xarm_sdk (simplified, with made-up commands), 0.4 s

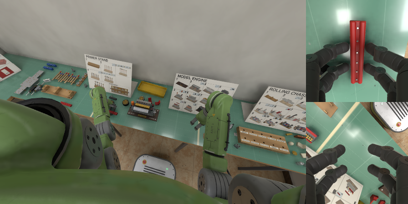R 402 -189 191, -1 0 -100, -71 71 0, 33, tips 19 -25 146, 18 24 147, -18 25 146, -18 -25 147. L 404 460 14, -1 -1 -100, -100 8 1, 23, tips 19 19 146, 18 -19 146, -18 -20 146, -18 19 146. Base. Camera 98 18 838, 50 13 -85, 26 -97 0
right.set_servo_cartesian([401.6, -188.7, 191.0, 179.9, -0.4, -135.1])
right.set_gripper_position(224)
right.move_thumb(18.6, -24.7, 146.4)
right.move_index(18.4, 24.4, 146.6)
right.move_middle(-18.4, 25.1, 146.4)
right.move_ring(-18.4, -24.7, 146.6)
left.set_servo_cartesian([404.3, 459.6, 14.3, 179.7, -0.3, -94.7])
left.set_gripper_position(154)
left.move_thumb(18.6, 19.4, 145.9)
left.move_index(18.4, -19.5, 145.7)
left.move_middle(-18.4, -20.0, 145.9)
left.move_ring(-18.4, 19.0, 145.7)
base.move(0.0, 0.0, 0.0)

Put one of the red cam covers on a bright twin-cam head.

right.set_servo_cartesian([401.3, -188.5, 191.2, 180.0, -0.5, -135.1])
right.move_thumb(18.6, -25.0, 146.2)
right.move_index(18.4, 24.7, 146.3)
right.move_middle(-18.4, 24.7, 146.4)
right.move_ring(-18.4, -24.4, 146.6)
left.set_servo_cartesian([404.1, 459.0, 17.3, 179.6, -0.4, -94.7])
left.set_gripper_position(30)
left.move_thumb(18.6, 15.1, 144.9)
left.move_index(18.4, -13.3, 144.6)
left.move_middle(-18.4, -14.8, 144.7)
left.move_ring(-18.4, 13.2, 144.5)
base.move(0.0, -0.1, 0.0)
